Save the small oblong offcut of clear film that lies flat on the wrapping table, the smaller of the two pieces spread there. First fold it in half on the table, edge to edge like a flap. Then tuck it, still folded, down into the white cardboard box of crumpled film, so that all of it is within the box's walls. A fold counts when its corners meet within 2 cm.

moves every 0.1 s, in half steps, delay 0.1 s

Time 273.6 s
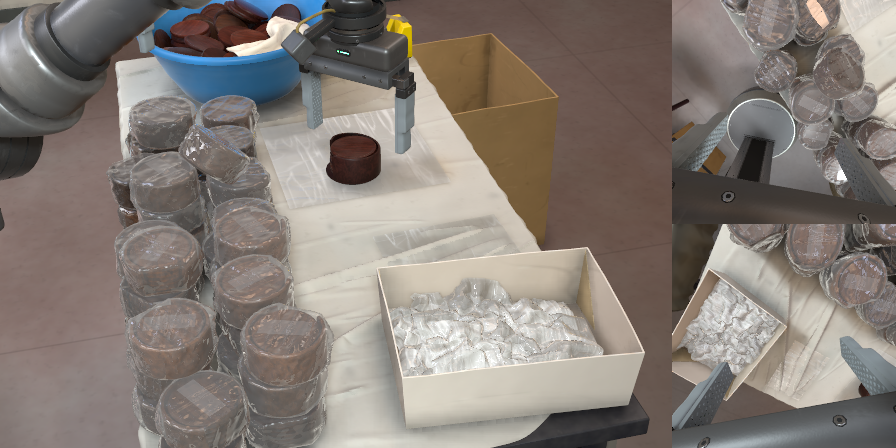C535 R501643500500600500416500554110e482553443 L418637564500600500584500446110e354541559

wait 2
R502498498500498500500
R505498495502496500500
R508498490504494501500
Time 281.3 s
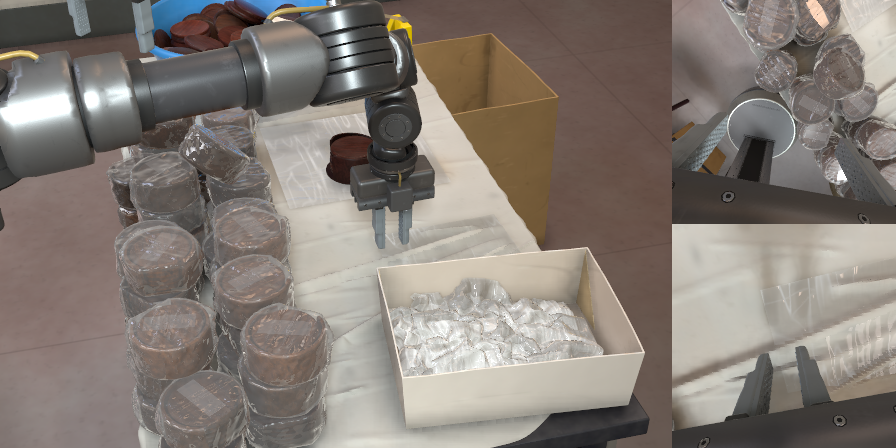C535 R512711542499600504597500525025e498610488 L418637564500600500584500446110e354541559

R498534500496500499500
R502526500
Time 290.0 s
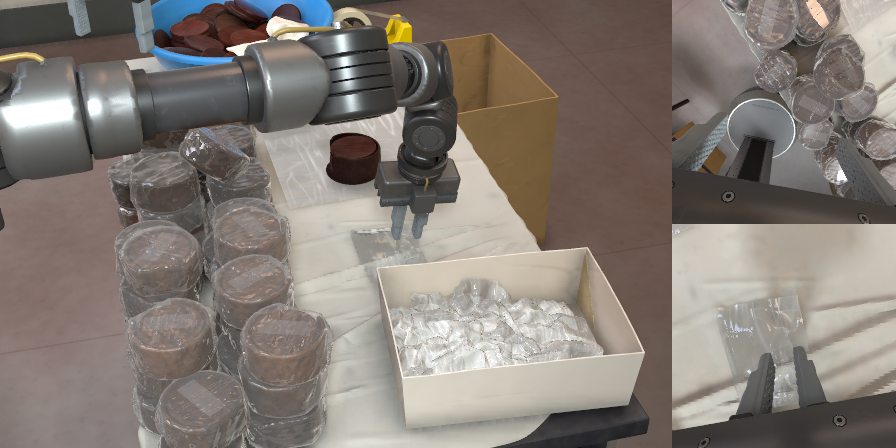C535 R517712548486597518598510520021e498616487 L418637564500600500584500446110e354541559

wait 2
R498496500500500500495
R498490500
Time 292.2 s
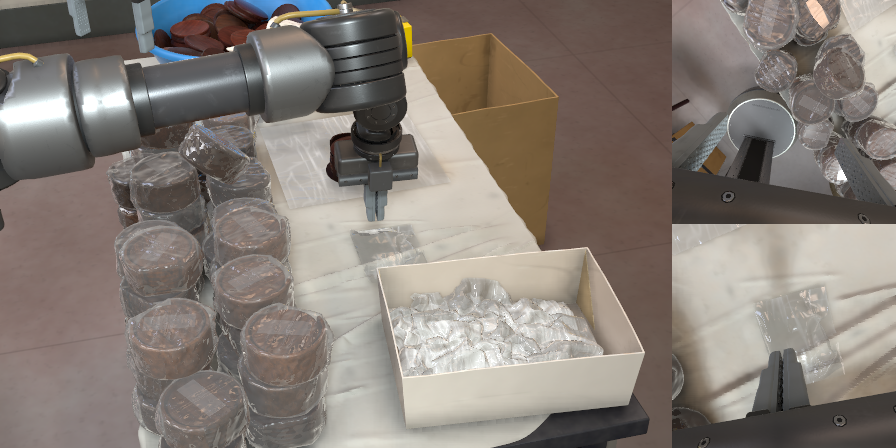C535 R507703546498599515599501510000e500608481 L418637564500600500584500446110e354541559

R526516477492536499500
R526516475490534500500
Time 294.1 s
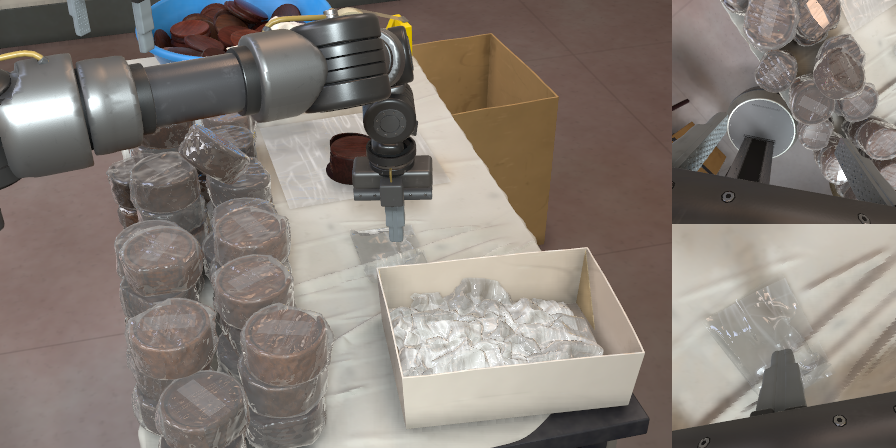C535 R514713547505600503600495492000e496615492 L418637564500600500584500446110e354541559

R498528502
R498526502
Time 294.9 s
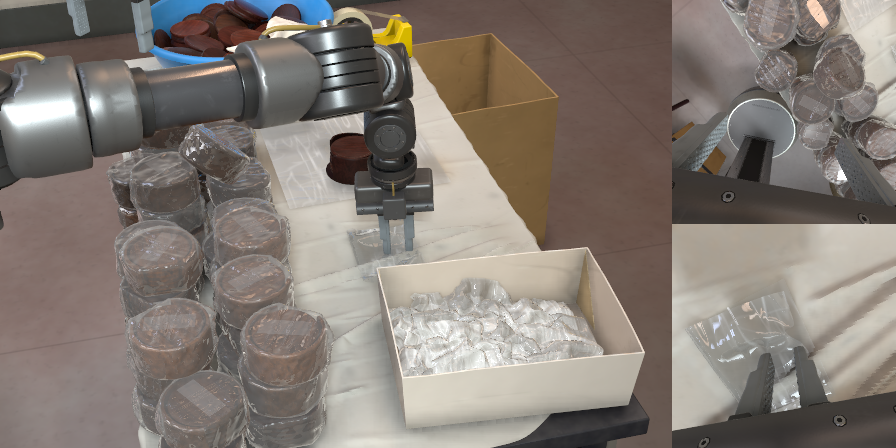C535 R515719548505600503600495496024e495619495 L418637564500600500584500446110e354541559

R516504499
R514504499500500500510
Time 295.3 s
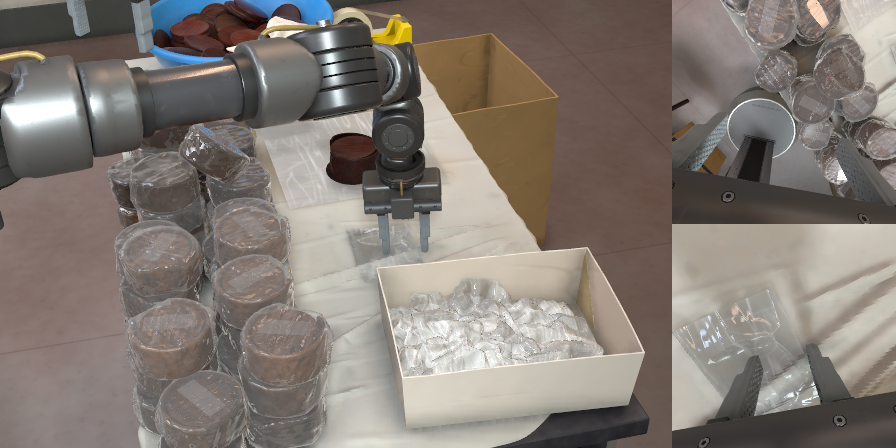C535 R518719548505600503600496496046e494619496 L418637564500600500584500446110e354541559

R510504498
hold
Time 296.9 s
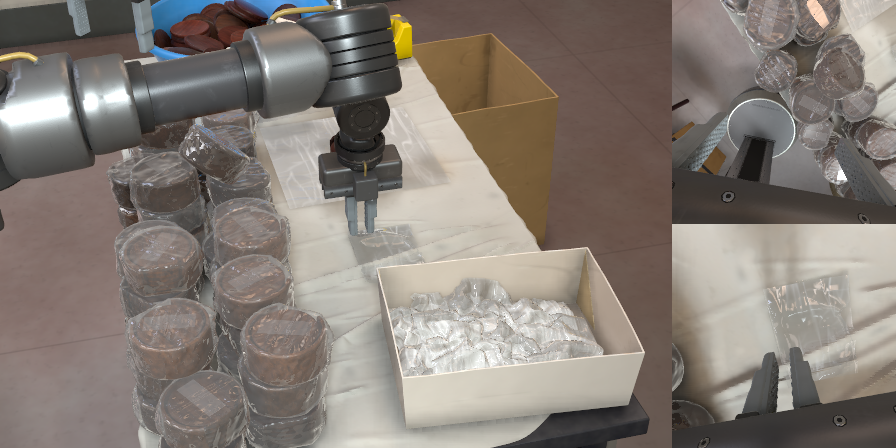C535 R501707544499600508598500519014e499609484 L418637564500600500584500446110e354541559

hold
hold
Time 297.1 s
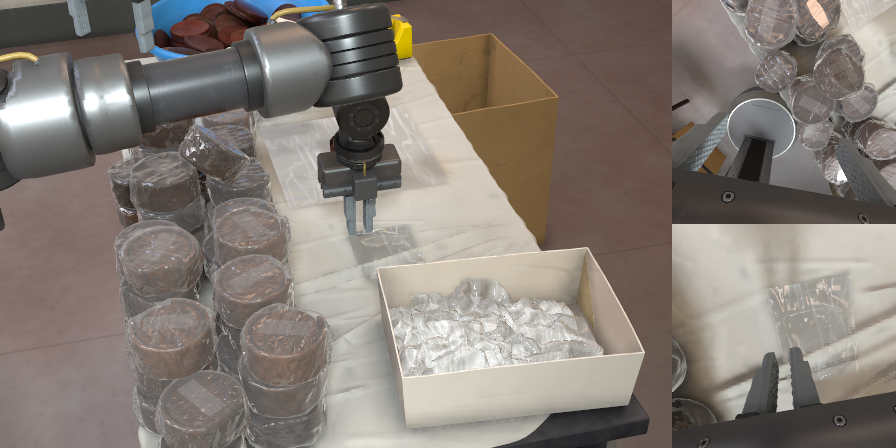C535 R500707544498600508598500520014e499609484 L418637564500600500584500446110e354541559

hold
R498508500498502498500
R494520501496502499500
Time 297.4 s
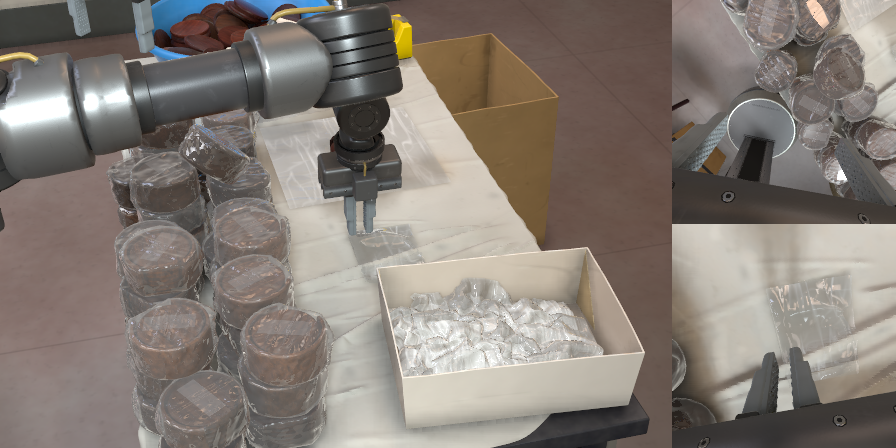C535 R500707544498600509598500520014e499609484 L418637564500600500584500446110e354541559

R494534501496502499500
R494542503496502499500
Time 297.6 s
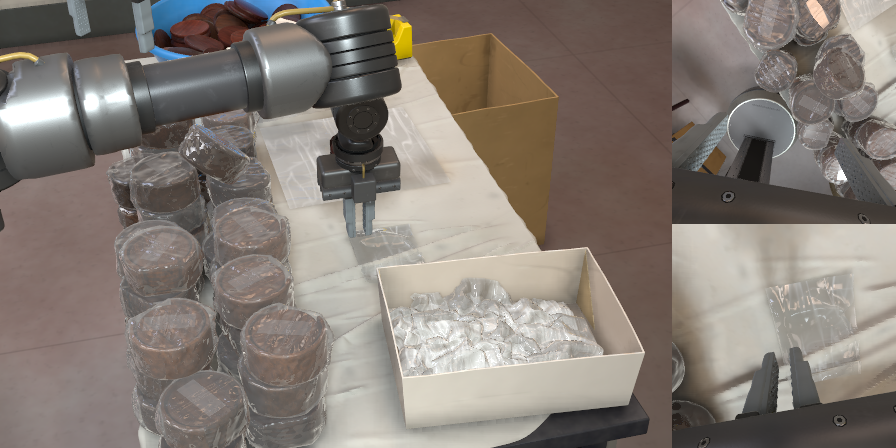C535 R500708544499600508598500519014e498610486 L418637564500600500584500446110e354541559

R496542501
R498534500
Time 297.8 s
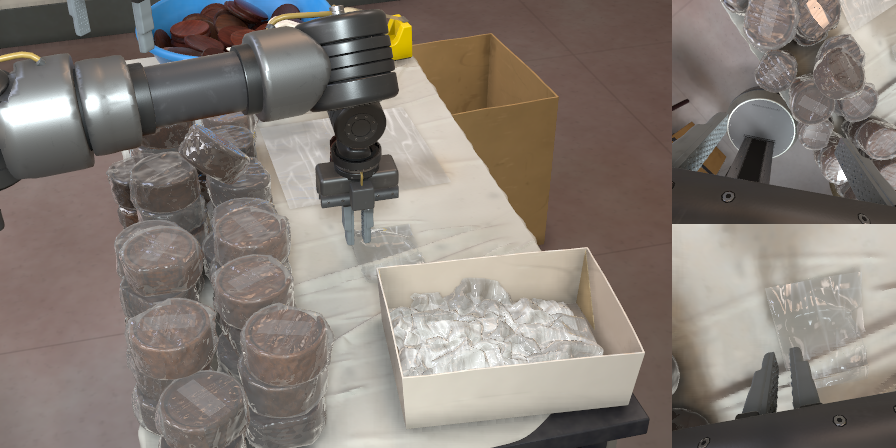C535 R499712544499600506598500518014e498612488 L418637564500600500584500446110e354541559

R500526498
R500520500
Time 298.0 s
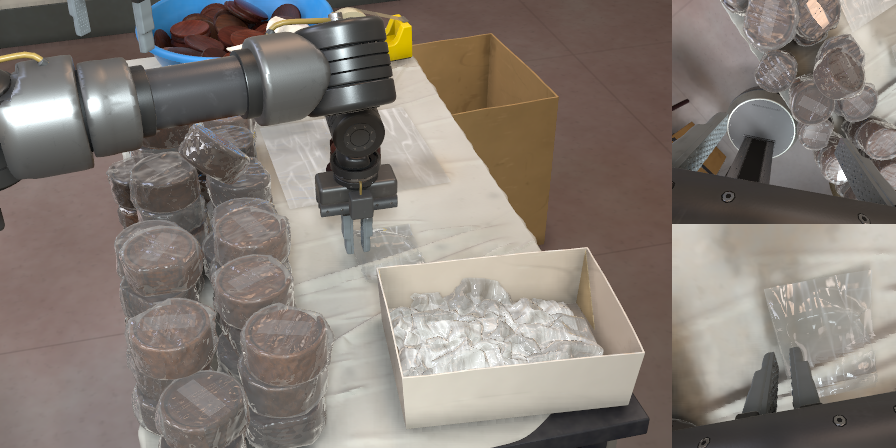C535 R499716545499600505598500518014e497615489 L418637564500600500584500446110e354541559

R500514500
R500508500
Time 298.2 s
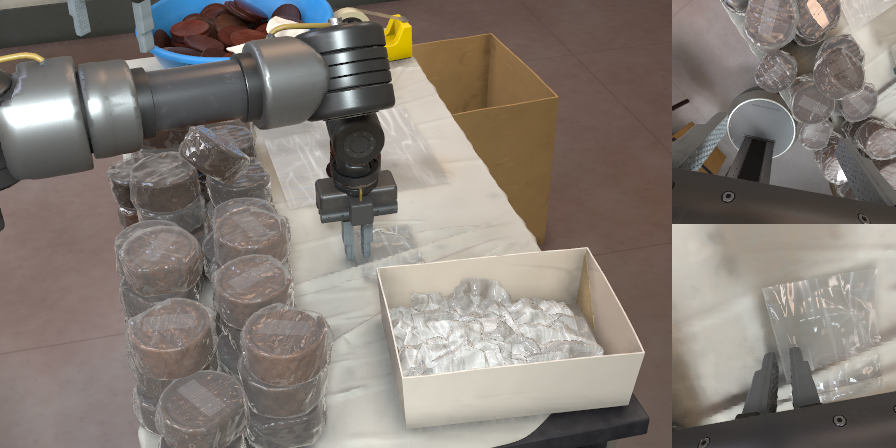C535 R499718544499600505598500518014e497616489 L418637564500600500584500446110e354541559

R500506500
R500506500500500500495
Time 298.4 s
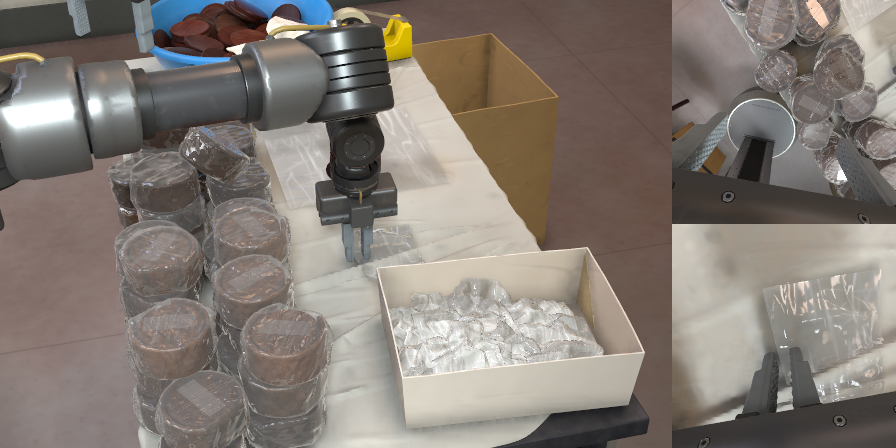C535 R499719545499600505598500518014e497616489 L418637564500600500584500446110e354541559

R504504499
R506504501500500502487
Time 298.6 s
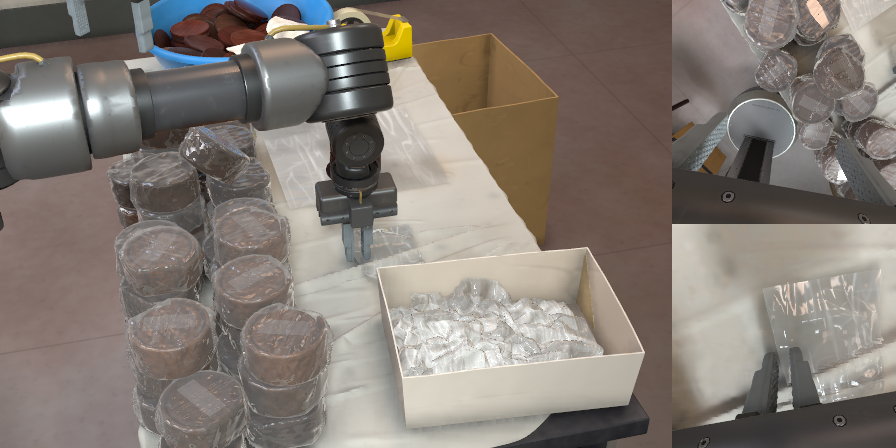C535 R499719545500600505598499518014e497617489 L418637564500600500584500446110e354541559

R508506501
R508506501
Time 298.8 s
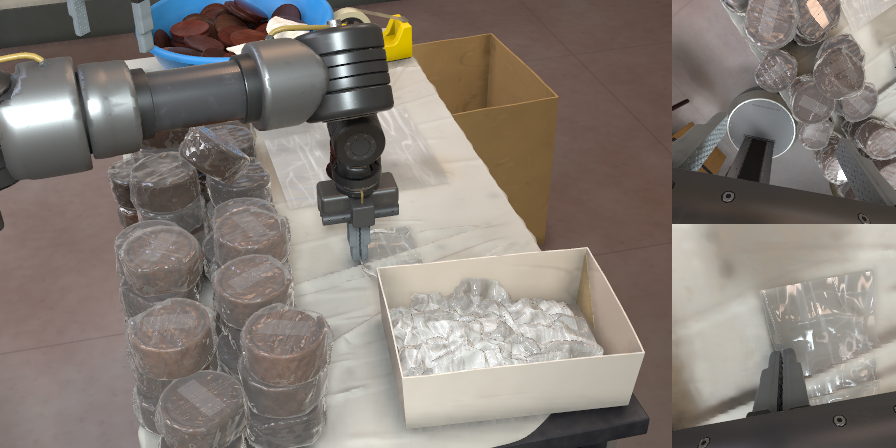C535 R500719545499600505598500518001e497616489 L418637564500600500584500446110e354541559

hold
hold
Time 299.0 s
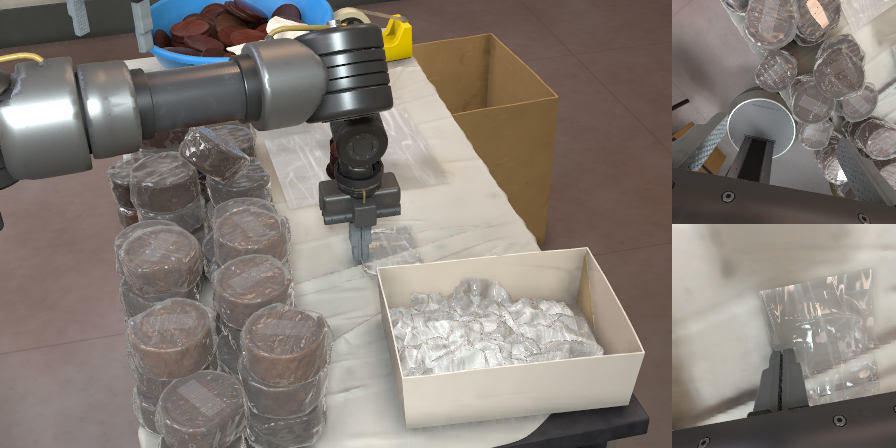C535 R500719545499600505598500518001e497617489 L417637564500600500584500446110e354541559

hold
R502506500
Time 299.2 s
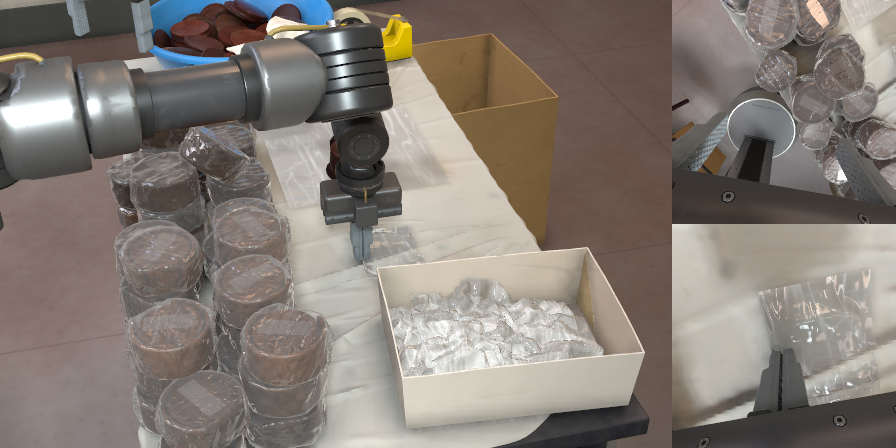C535 R501719545499600505598500518001e497617489 L418637564500600500584500446110e354541559

R502504500
R500500500
R497494496
R491488494
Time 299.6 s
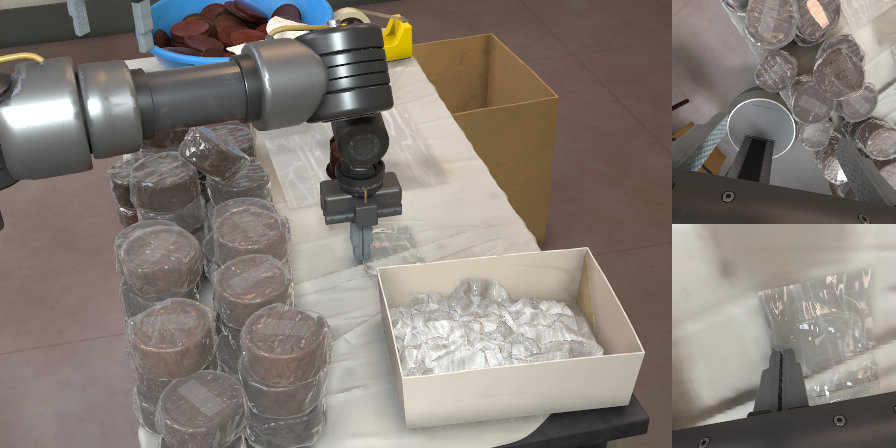C535 R501719545499600505598500518001e497617489 L418637564500600500584500446110e354541559

R482482491
R475484488
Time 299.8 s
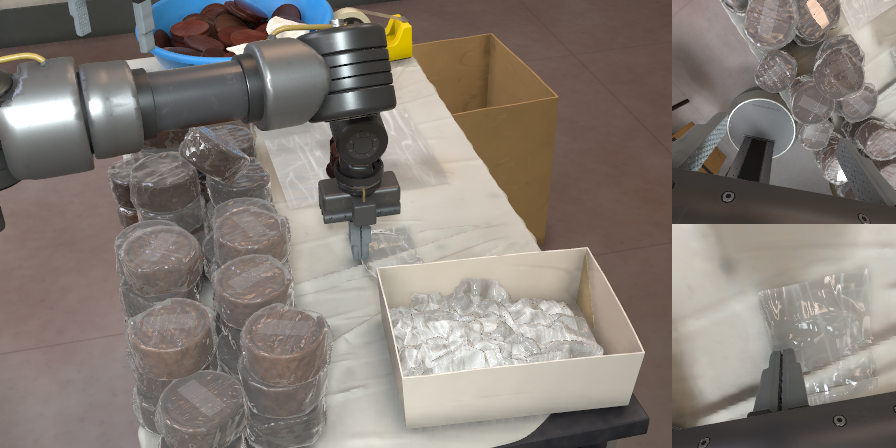C535 R500718544499600505598500518001e497616488 L418638564500600500584500446110e354541559

R471486485
R472488483
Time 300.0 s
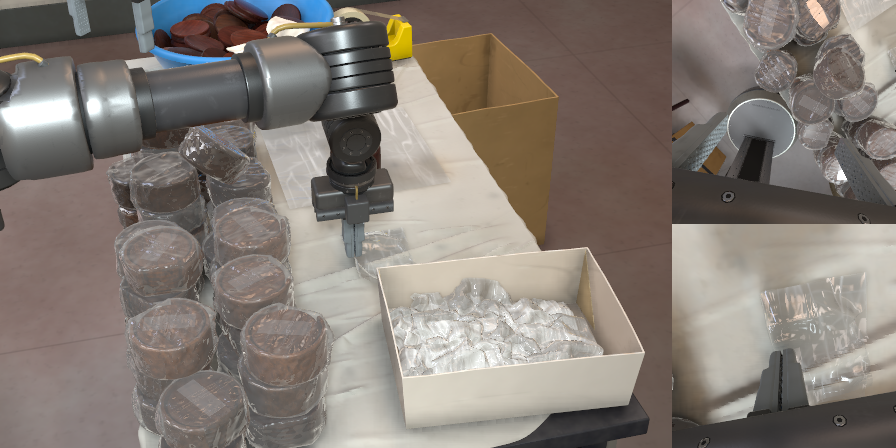C535 R498716543499600506598500518001e498615487 L418637564500600500584500446110e354541559

R475490486
R482492489
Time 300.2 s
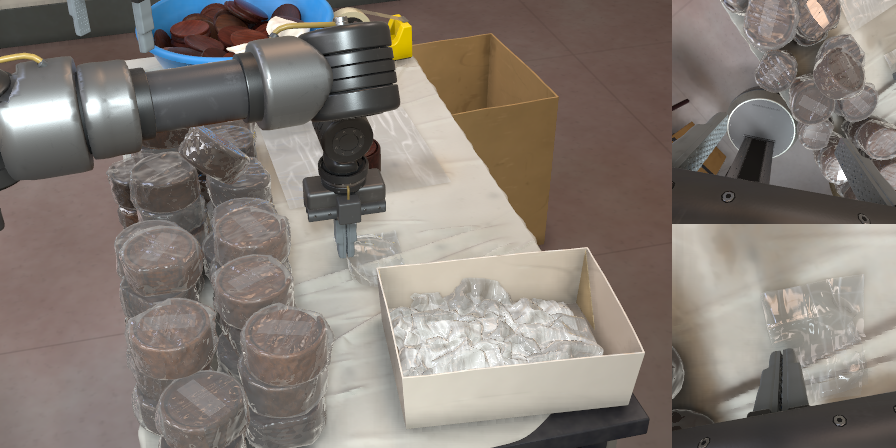C535 R494715541499600505598500518001e498614485 L418637564500600500584500446110e354541559

R489494494
hold
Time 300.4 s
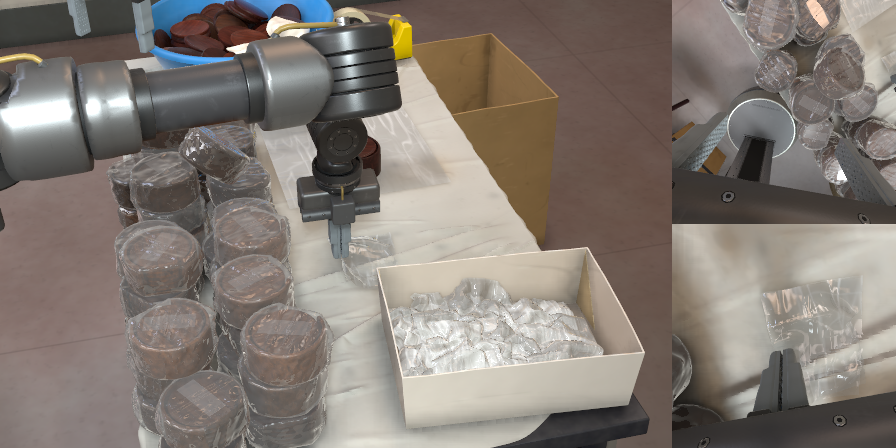C535 R493714540499600506598500518001e499614484 L418637564500600500584500446110e354541559

R498500500
hold
hold
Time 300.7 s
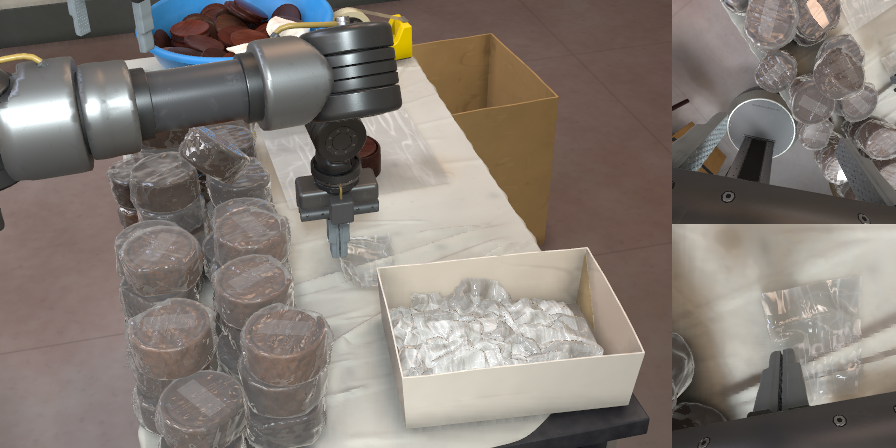C535 R492714540499600506598500518001e499613484 L418637564500600500584500446110e354541559

R500498500
R502490500500500498500
R506478501499500496500
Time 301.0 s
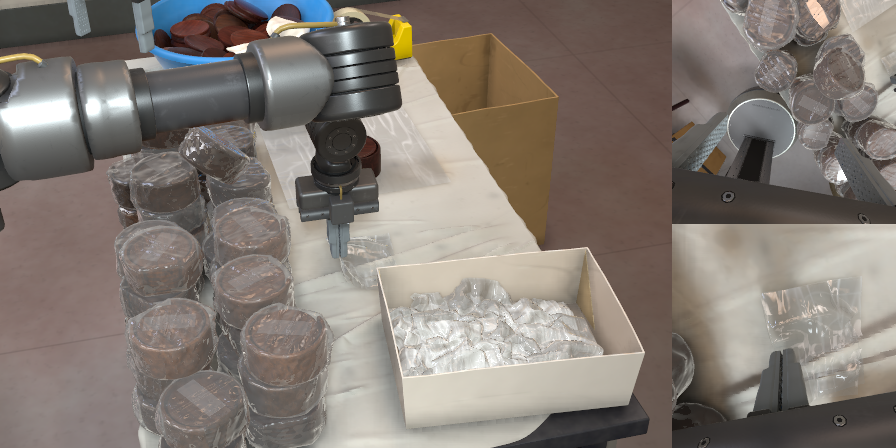C535 R492714540499600505598500518001e499613484 L418637564500600500584500446110e354541559

R513458502501500492500
R517442503502500487500e502458491
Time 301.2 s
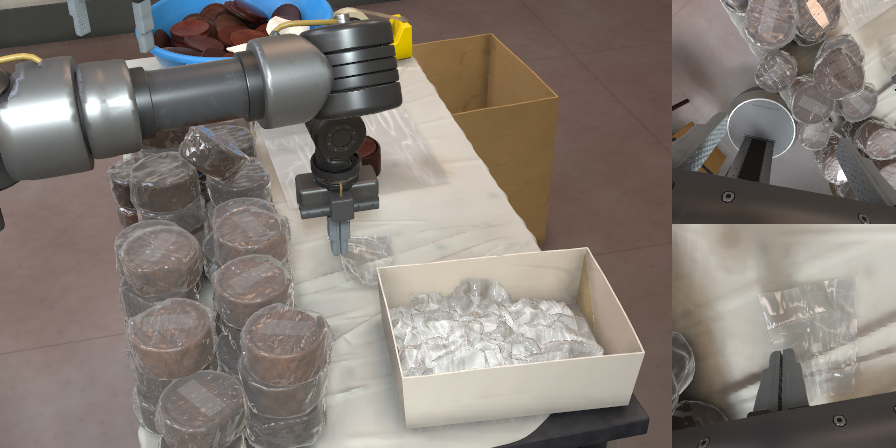C535 R493713540500600505598499518001e499612484 L418637564500600500584500446110e354541559

R523428506503500483500e501448492
R529422505504500479500e499446492
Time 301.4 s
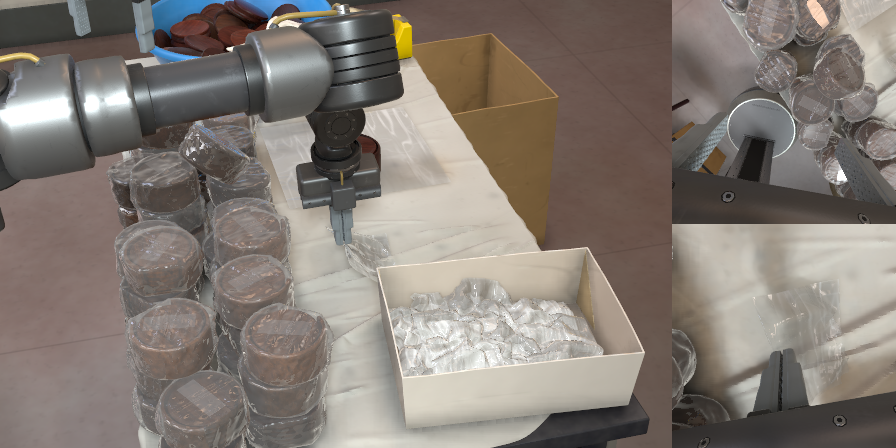C535 R495707540504600506598495518001e499609483 L418637564500600500584500446110e354541559

R533418504504500479500
R538418499504500479500
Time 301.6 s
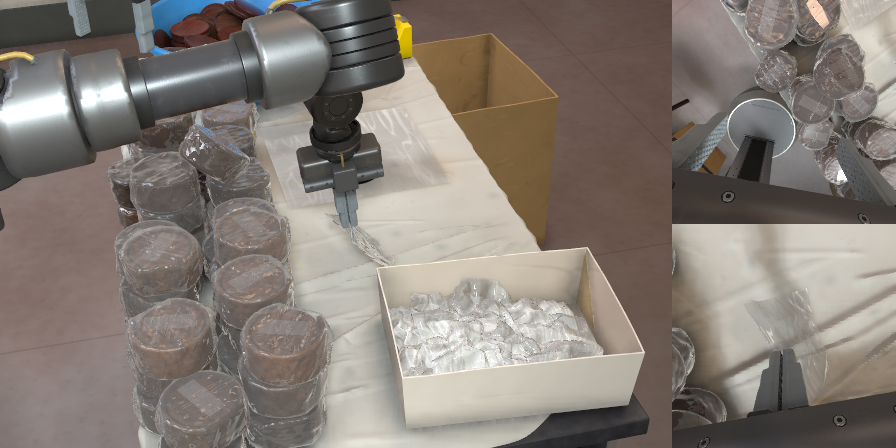C535 R497699541511599507598488518001e499603482 L418638564500600500584500446110e354541559

R551422491502502479500
R561422481502502477500
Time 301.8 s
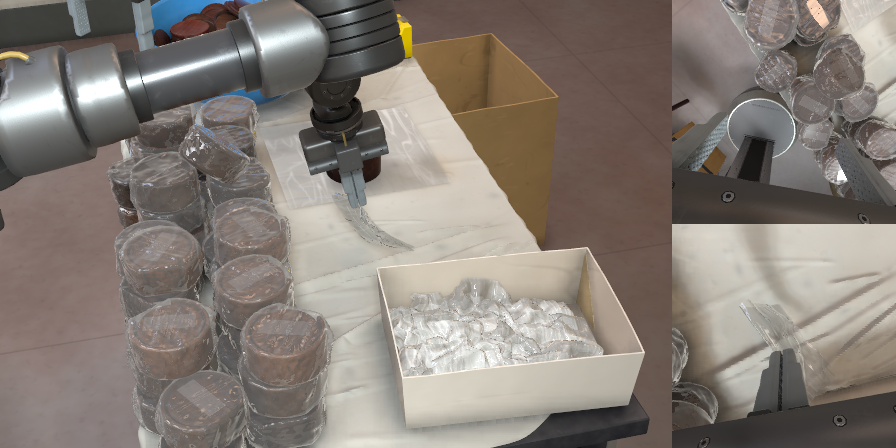C535 R500693541516598509597483518001e499598480 L418637564500600500584500446110e354541559

R569422475504504477500
R570424471504504477500
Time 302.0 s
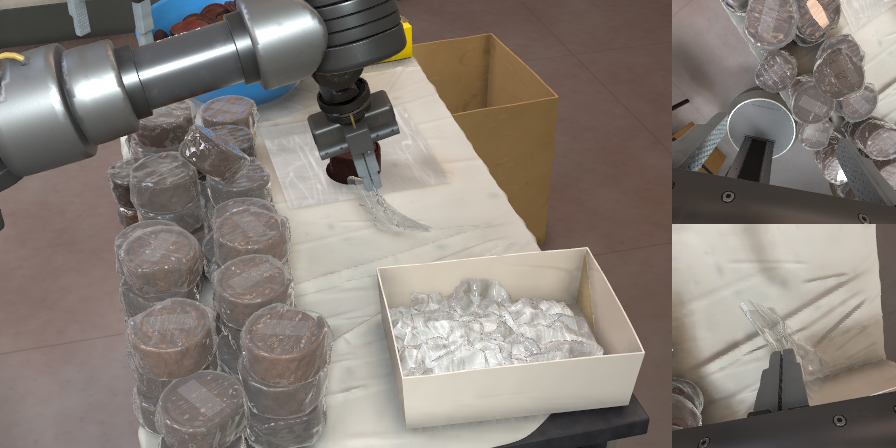C535 R506685540523597509595475517001e499594477 L418637564500600500584500446110e354541559

R573430466504504477500
R572438462502502477500
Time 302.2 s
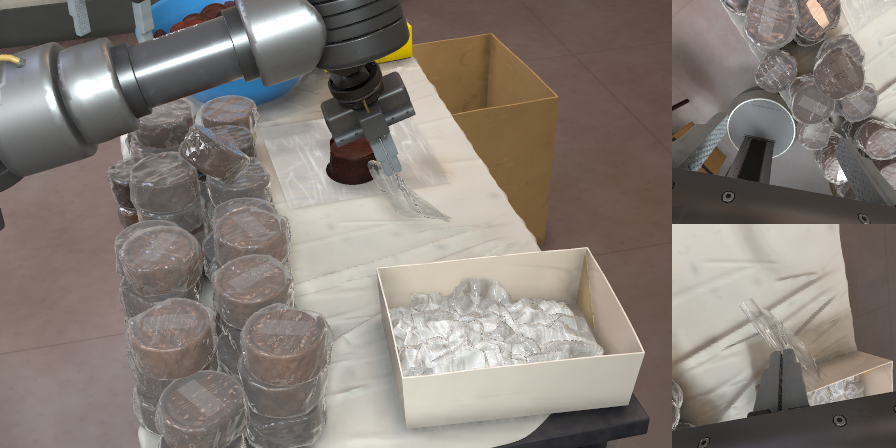C535 R514675536533594511593466515001e499591473 L418637564500600500584500446110e354541559

R572456448502502479500e504486442
R571474434503504481500
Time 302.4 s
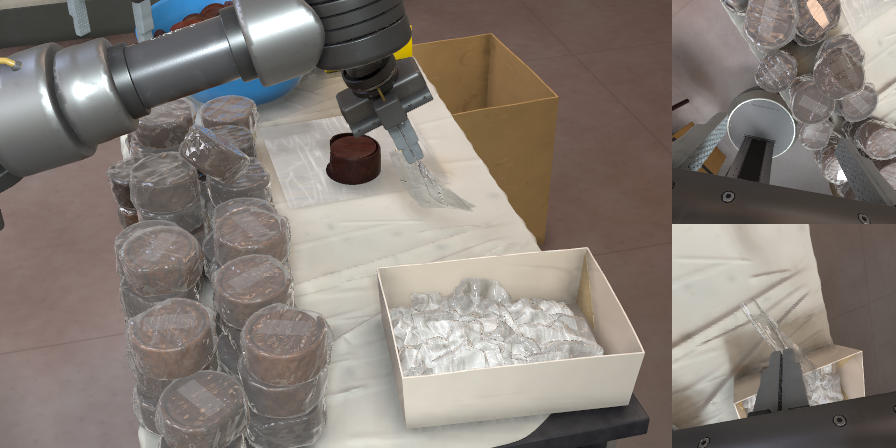C535 R522668533540591512590459514001e500589468 L418637564500600500584500446110e354541559

R571490422503504481500
R570498418503502481500
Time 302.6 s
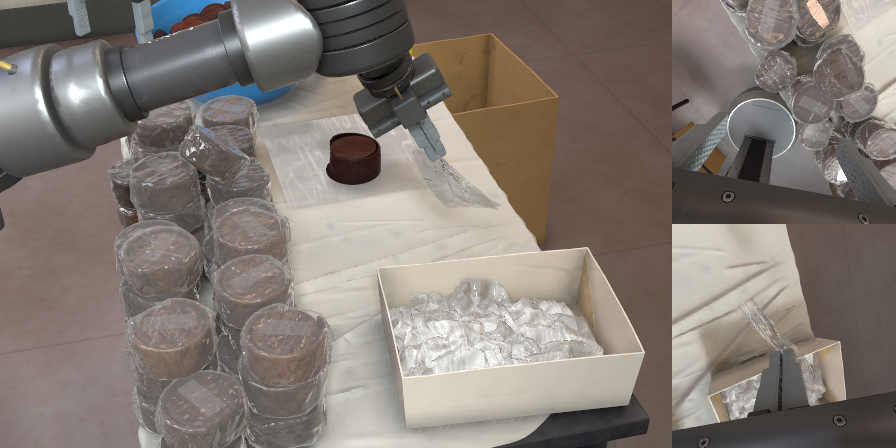C535 R529665526546588512587453512001e500588461 L418637564500600500584500446110e354541559

R570500418503502481500
R570500418503502481500
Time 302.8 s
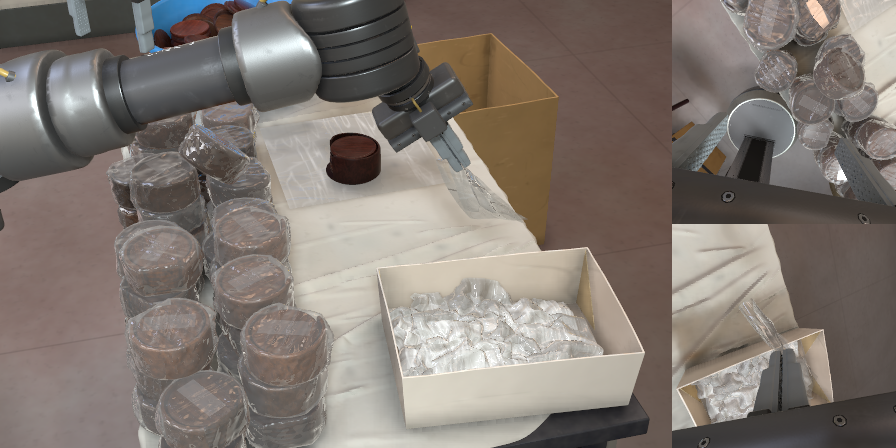C535 R536665518552585512584447511001e501591452 L418637564500600500584500446110e354541559

R570498418501502482500
R570500416501502482500e488534411
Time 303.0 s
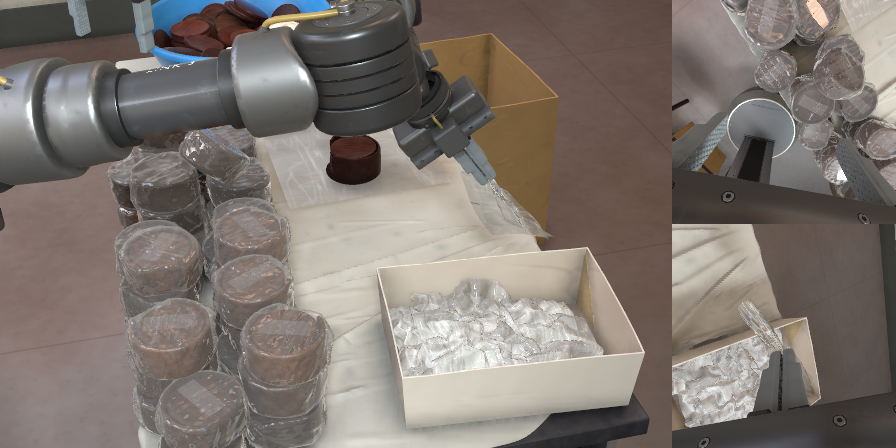C535 R541665512556582512582443510001e501594443 L418637564500600500584500446110e354541559

R570500416503502481500
R567500421503502483500
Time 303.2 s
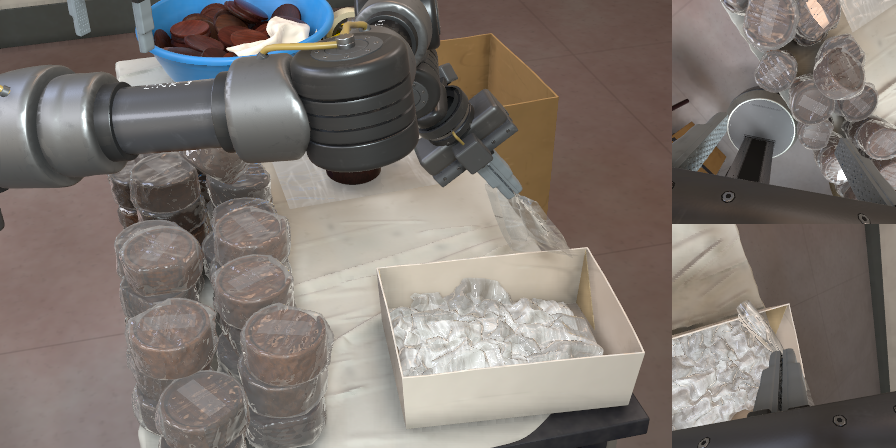C535 R550665501562578512577437510001e500598434 L418637564500600500584500446110e354541559

R552498438501502486500
R537496457502502489500
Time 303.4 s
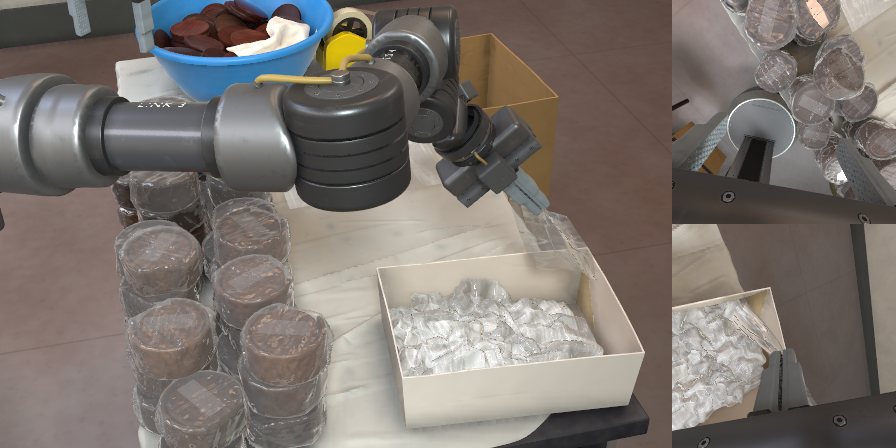C535 R555665495565575512574434509001e498602426 L418637564500600500584500446110e354541559

R516498479
hold
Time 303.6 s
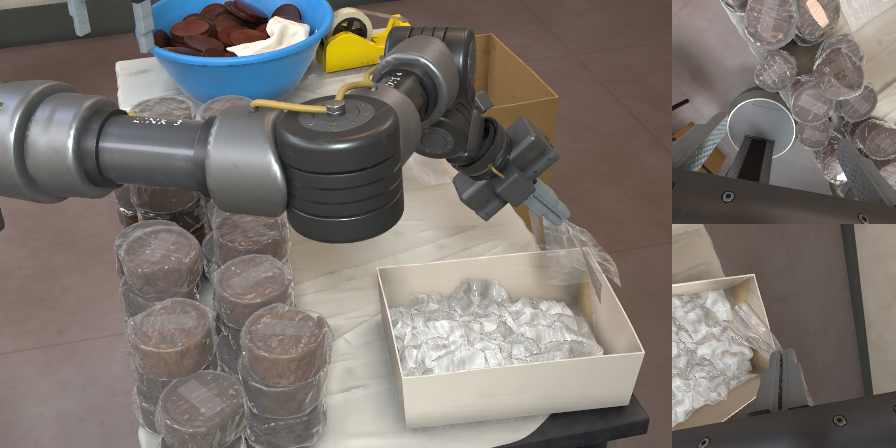C535 R561665488569571513571430508001e496605421 L418637564500600500584500446110e354541559

hold
R500500502
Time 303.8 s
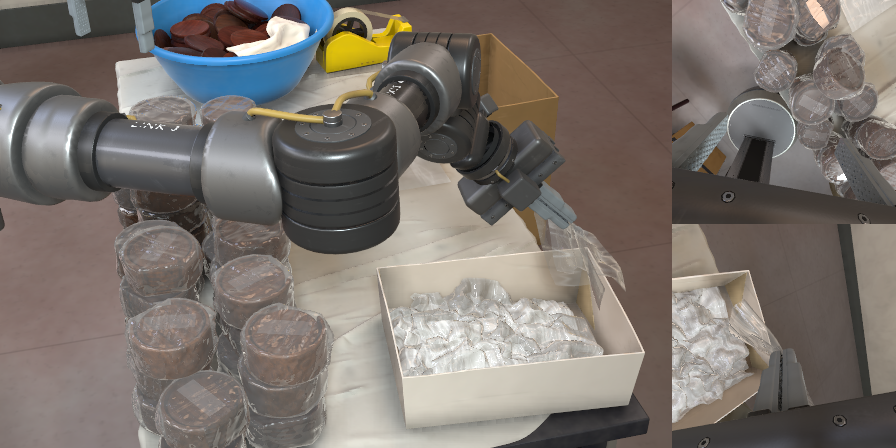C535 R561665487569571513571429507001e496606420 L418637564500600500584500446110e354541559

hold
hold
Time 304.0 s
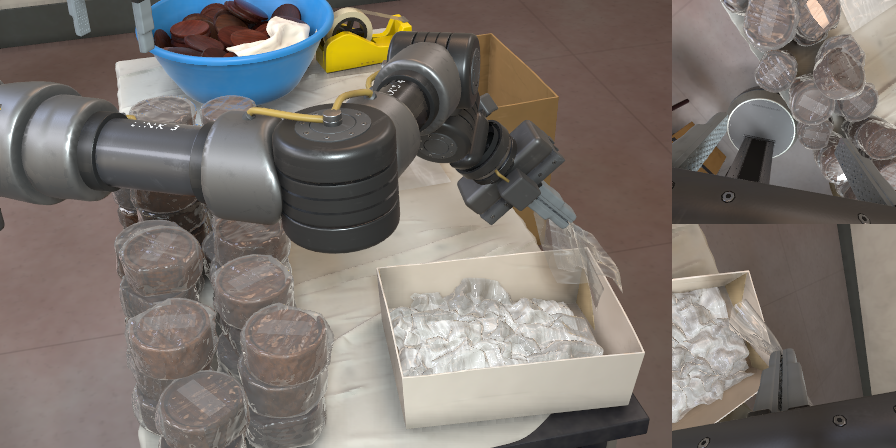C535 R561665487570571513570429507001e496606420 L418637564500600500584500446110e354541559

hold
R498508502504496499500
R499520504510490500500
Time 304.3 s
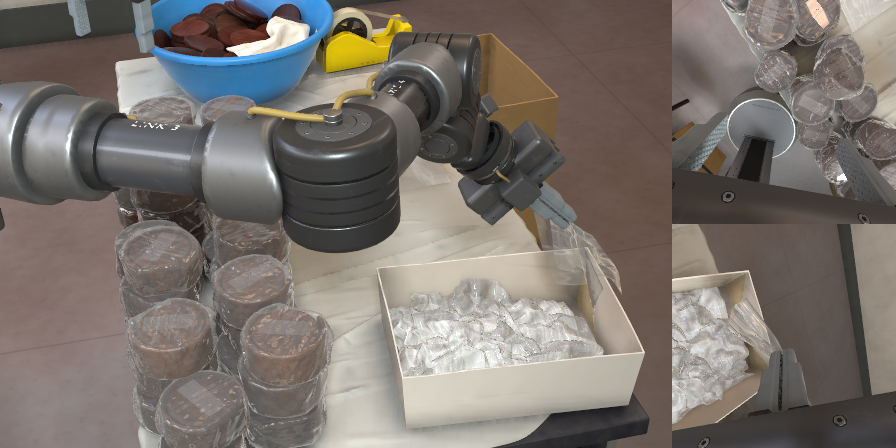C535 R562665487569571513571429507001e496606420 L418637564500600500584500446110e354541559

R501538504517482503500
R501548504523476502500
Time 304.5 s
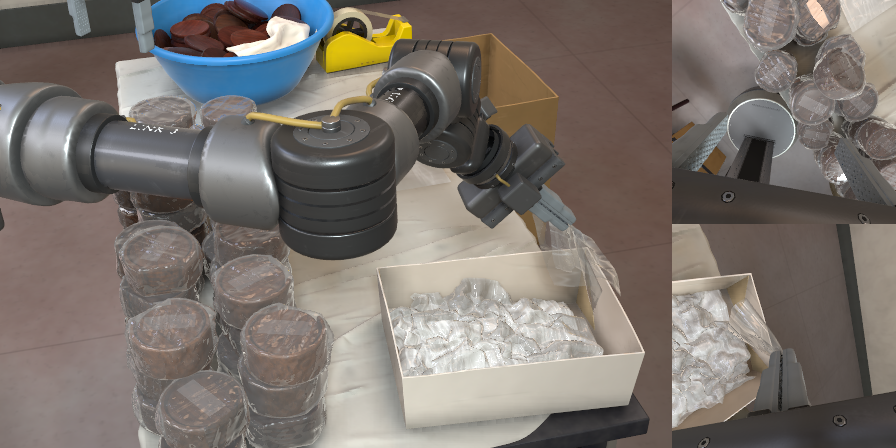C535 R561667488569570517570429507001e495607418 L418637564500600500584500446110e354541559

R494550503521478502500
R486546501517482503500
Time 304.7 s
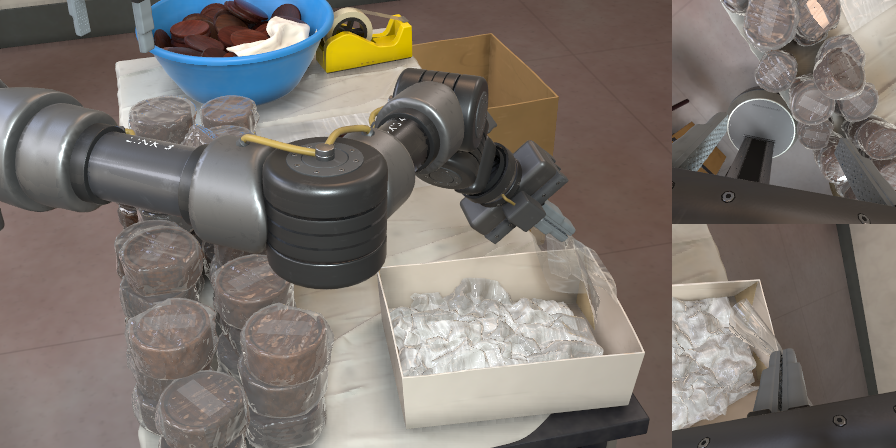C535 R562672488567570527571430508001e493611413 L418637564500600500584500446110e354541559

R476538502511490504500
R469538498505496503500
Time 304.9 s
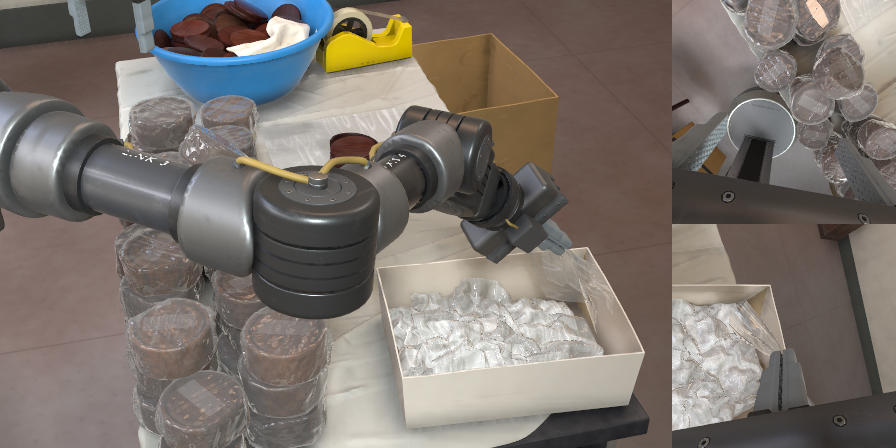C535 R561676489564569535571430508001e490614409 L418637564500600500584500446110e354541559

R465534498501498506500
R465534496499500506500
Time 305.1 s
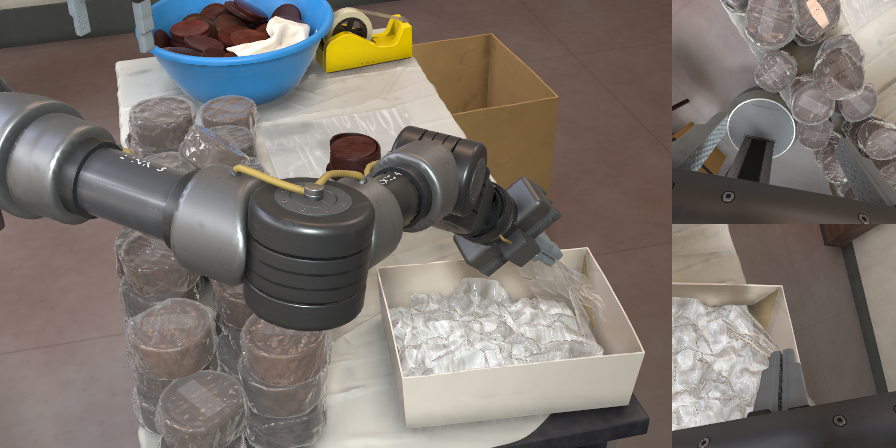C535 R558680489562569537572431508001e489615407 L418637564500600500584500446110e354541559

R463532497499500508500
R462532495498500511500
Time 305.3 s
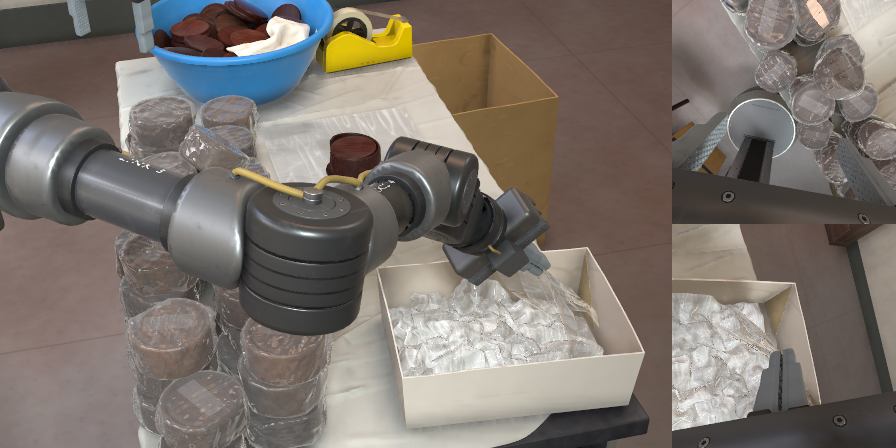C535 R554684488561570537573432508001e489616406 L418637564500600500584500446110e354541559

R463528497498500513500
R463528497498500513500
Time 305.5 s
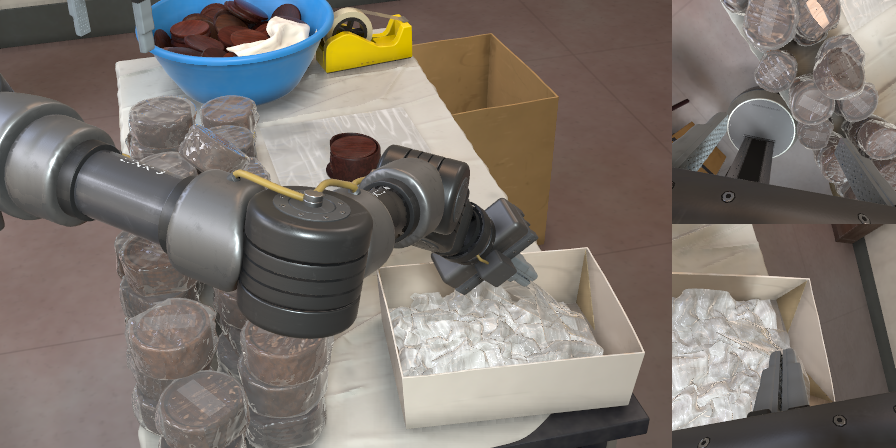C535 R551686488559572537575434508001e489616406 L418637564500600500584500446110e354541559

R465530496499500514500
R469530496499500514500
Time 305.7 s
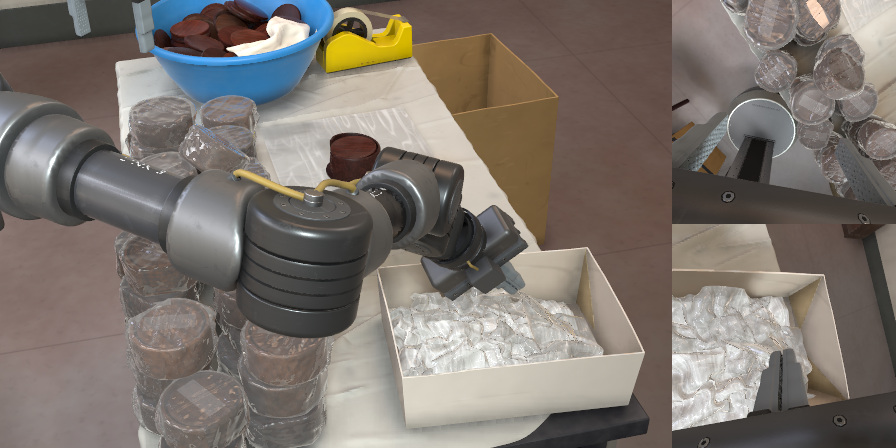C535 R547690487555575536578438508001e489616406 L418637564500600500584500446110e354541559

R471530497499500516500
R471528497499500516500
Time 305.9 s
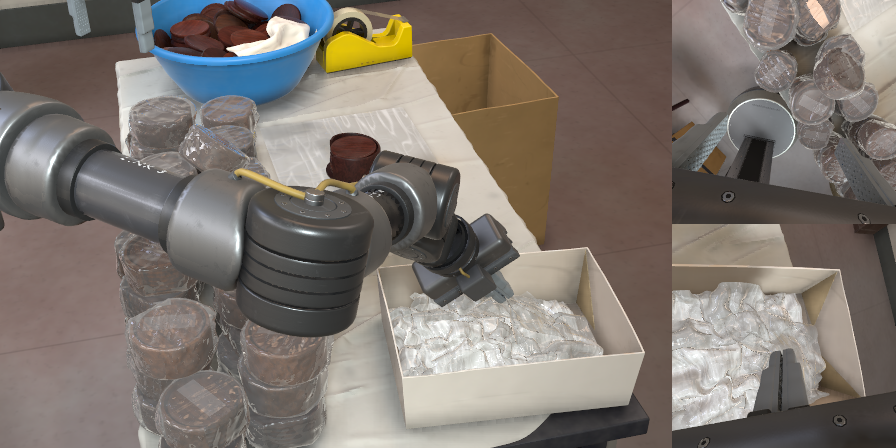C535 R544693487551578536581442508001e489616406 L418637564500600500584500446110e354541559

R473526497499500514500
R477524496498500513500
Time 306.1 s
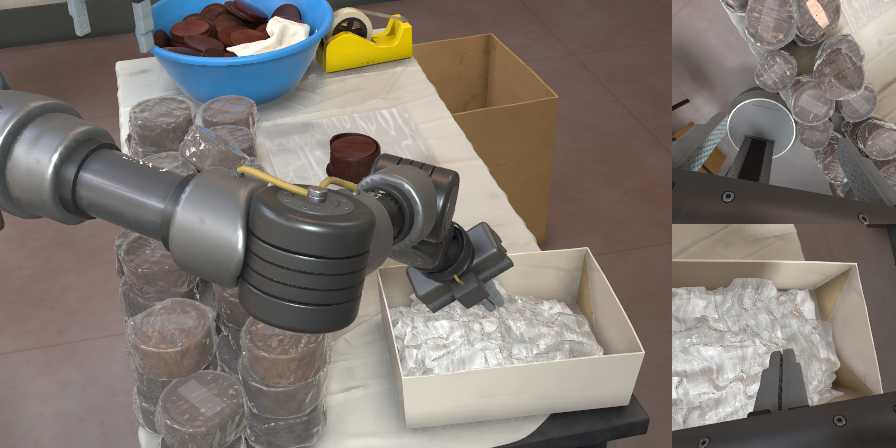C535 R541695487548580536584446509001e489616407 L418637564500600500584500446110e354541559

R481524497498500513500
R484522499498500513500
